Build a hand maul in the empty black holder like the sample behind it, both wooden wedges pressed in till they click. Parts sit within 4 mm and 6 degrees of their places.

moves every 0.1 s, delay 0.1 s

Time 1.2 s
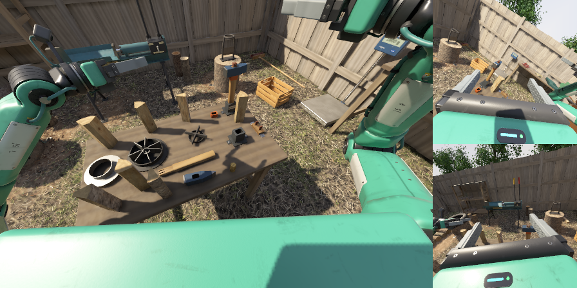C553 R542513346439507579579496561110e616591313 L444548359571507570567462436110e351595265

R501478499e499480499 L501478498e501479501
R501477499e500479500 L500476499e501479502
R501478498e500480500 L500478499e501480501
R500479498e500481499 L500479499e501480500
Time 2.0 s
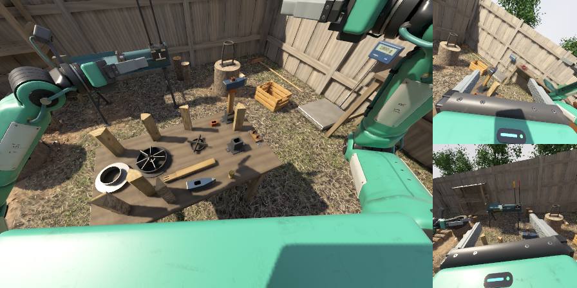C553 R542513346439507579579496561110e616592313 L444548358571507570567463436110e350596265

R501478498e500481499 L500478499e501479501
R500478498e499480499 L500478499e501479501
R500477499e499479500 L501477499e501478501
R500476499e499479500 L501476499e501478502
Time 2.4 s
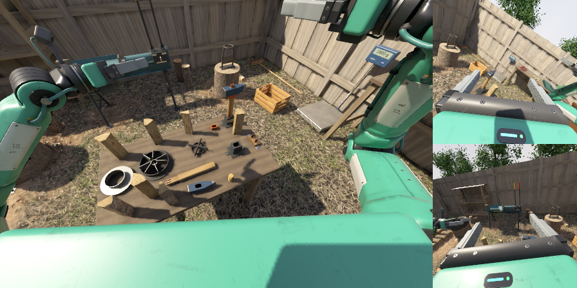C553 R542513346439507579579496561110e616592312 L444548359571507570567462436110e351595265

R501476499e500478500 L500475498e501477502
R501479498e500481499 L500478498e500479501
R501483498e500485498 L501482498e501482499
R501487499e500490496 L501488499e501485498
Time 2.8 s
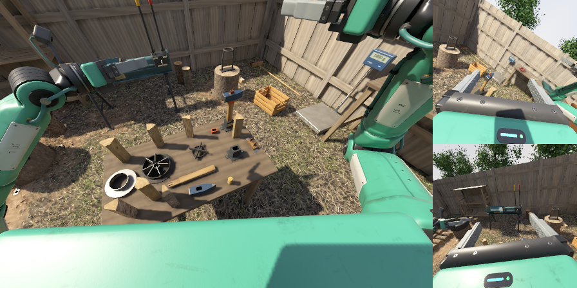C553 R542513346439507579579496561110e617592312 L444548358571507570567463436110e350596265

R501492499 L500493499e501492499
L500497499e501498501
R500499499
hold
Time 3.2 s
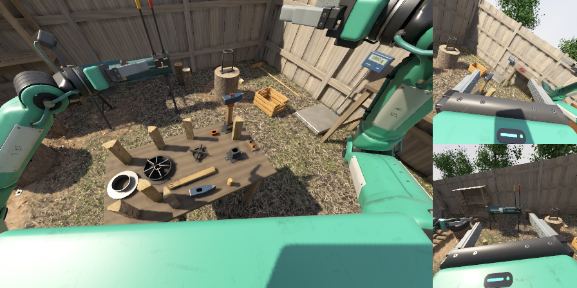C553 R542515346439507579579496561110e617593311 L444550359571507570567463436110e350596264

hold
hold
B501497498
B503488493
B506473486
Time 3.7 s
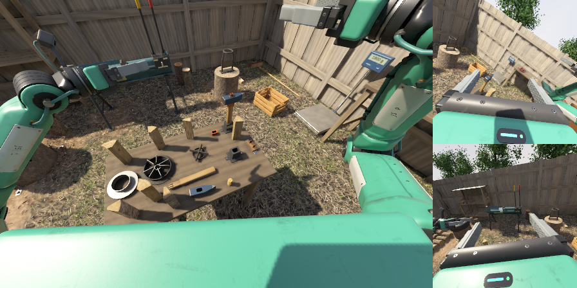C553 R542515346439507579579496561110e619593312 L444550359571507570567462436110e352596265

B508459479
B510448473
B511443469
B512441468
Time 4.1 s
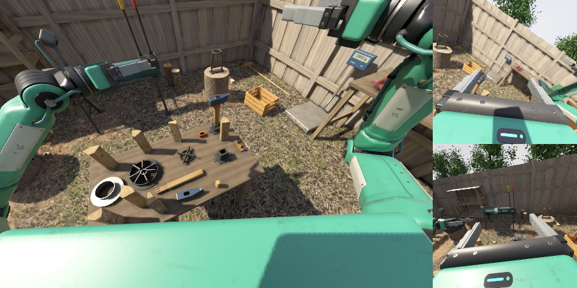C553 R543515346439507579579496561110e622594310 L445550359571507570567463436110e355596267

B511445470
B509452474
B507463480
B505476487
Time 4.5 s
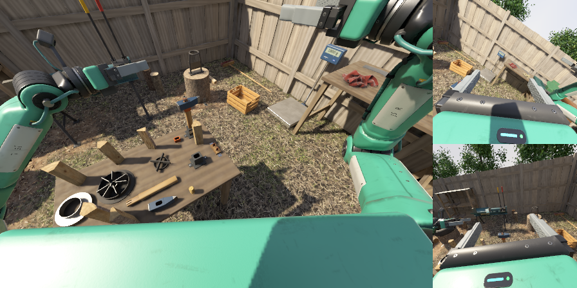C553 R542515346439507579579496561110e615593311 L444550358571508570567463436110e349596263

hold
hold
hold
hold
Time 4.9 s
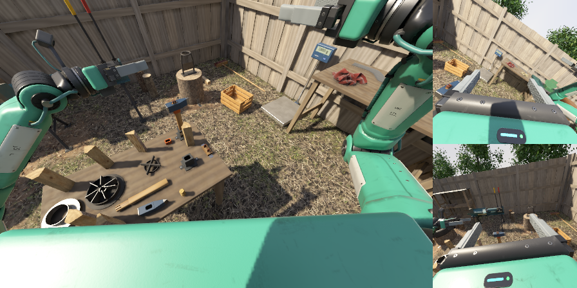C553 R541515346439507579579496561110e616593312 L443550358571507570567463436110e350596263

hold
hold
hold
hold
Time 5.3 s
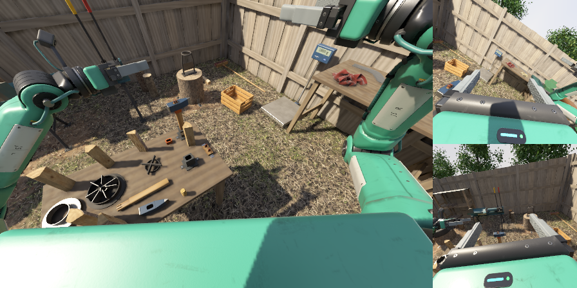C553 R542515346439507579579496561110e616593311 L444550359571507570567463436110e350596264

hold
hold
L498513495499501502500
L495529491498502505500
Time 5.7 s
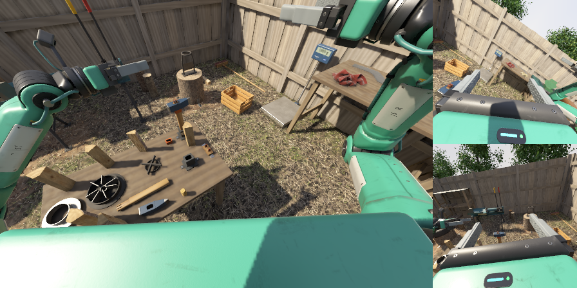C553 R542515346439507579579496561110e617593312 L444550359571507570567462436110e351596264

L490545485497503508500
L487555481495504510500
L487562480495505511500
L487564480495505512460
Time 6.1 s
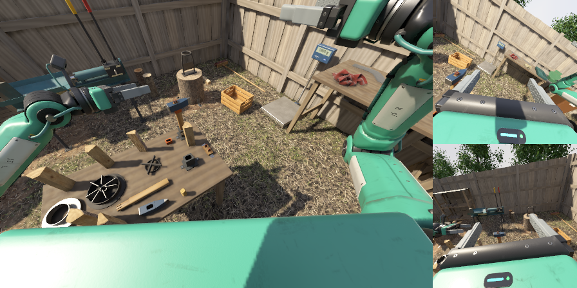C553 R542515346439507579579496561110e617593311 L440567353573518566568466435110e345593250

L487564481495505513460
L486564481494505513460
L486564480494505513480
L486564480495505513500
